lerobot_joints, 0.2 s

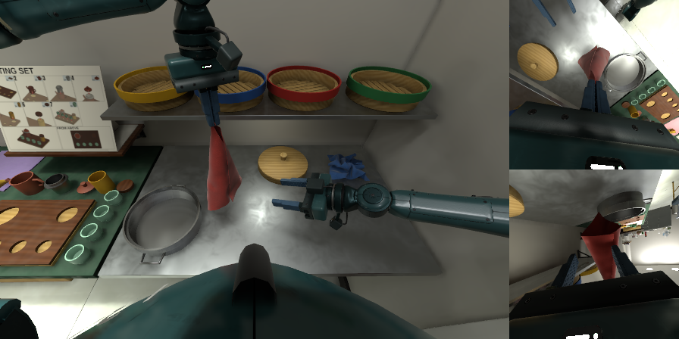R joints 67 62 -100 120 130 -2 -70, 420 -73 205, 38 85 -36, -92 39 -5, 62. L joints 115 26 -95 90 112 -95 91, 459 87 404, 0 0 -100, -46 89 0, 1. Torso joints 482. Base. Head 0 46. Camera 110 0 612, 70 0 -72, 0 -100 0
{"right_j1.pos": 66.8, "right_j2.pos": 61.6, "right_j3.pos": -99.8, "right_j4.pos": 119.6, "right_j5.pos": 130.3, "right_j6.pos": -2.4, "right_j7.pos": -69.8, "right_grip.pos": 57, "left_j1.pos": 114.7, "left_j2.pos": 26.1, "left_j3.pos": -95.4, "left_j4.pos": 90.1, "left_j5.pos": 112.2, "left_j6.pos": -95.3, "left_j7.pos": 91.3, "left_grip.pos": 1, "t1.pos": 482.4, "forward.pos": 0.0, "left.pos": 0.0, "turn_left.pos": 0.0, "pan.pos": -0.1, "tilt.pos": 45.8}

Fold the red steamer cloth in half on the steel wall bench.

{"right_j1.pos": 62.1, "right_j2.pos": 61.8, "right_j3.pos": -96.5, "right_j4.pos": 120.5, "right_j5.pos": 129.9, "right_j6.pos": 0.3, "right_j7.pos": -70.7, "right_grip.pos": 57, "left_j1.pos": 115.2, "left_j2.pos": 25.9, "left_j3.pos": -96.2, "left_j4.pos": 89.8, "left_j5.pos": 112.5, "left_j6.pos": -94.9, "left_j7.pos": 100.5, "left_grip.pos": 1, "t1.pos": 482.4, "forward.pos": -0.2, "left.pos": 0.1, "turn_left.pos": 0.0, "pan.pos": 0.1, "tilt.pos": 45.7}
